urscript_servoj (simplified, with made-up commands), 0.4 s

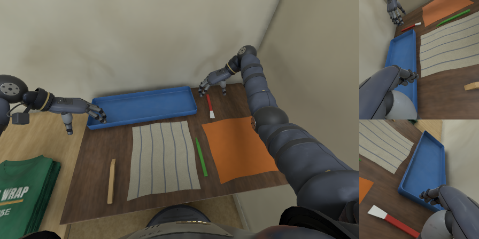R joints 59 12 -6 41 50 -99 -86, 653 -216 90, 0 0 -100, 4 100 0, 96, tips 15 -12 123, 21 106 124, 4 106 125, -13 107 122, -28 104 102. L joints 26 59 -16 105 90 -86 -37, 459 312 151, -9 2 -100, -43 90 5, 96, tips 15 12 123, 21 -106 124, 4 -106 125, -13 -107 122, -28 -104 102. Torso joints 762. Base. Head -5 53. Camera 124 -6 605, 60 -5 -80, -8 -100 0
right: servoj([1.0224, 0.2090, -0.1095, 0.7231, 0.8653, -1.7365, -1.5071])
right: rq_move(0)
right: set_thumb([0.015, -0.012, 0.123])
right: set_index([0.021, 0.106, 0.124])
right: set_middle([0.004, 0.106, 0.125])
right: set_ring([-0.013, 0.107, 0.122])
right: set_little([-0.028, 0.104, 0.102])
left: servoj([0.4591, 1.0255, -0.2712, 1.8384, 1.5736, -1.4951, -0.6509])
left: rq_move(0)
left: set_thumb([0.015, 0.012, 0.123])
left: set_index([0.021, -0.106, 0.124])
left: set_middle([0.004, -0.106, 0.125])
left: set_ring([-0.013, -0.107, 0.122])
left: set_little([-0.028, -0.104, 0.102])
set_torso([0.762])
set_base([0.000, 0.000, 0.0000])
set_head([-0.0810, 0.9305])

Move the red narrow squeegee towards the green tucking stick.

right: servoj([1.0212, 0.2089, -0.1091, 0.7254, 0.8657, -1.7375, -1.5059])
left: servoj([0.4887, 0.8502, -0.4224, 1.7992, 1.5106, -1.4842, -0.9253])
set_base([0.000, 0.000, 0.0005])
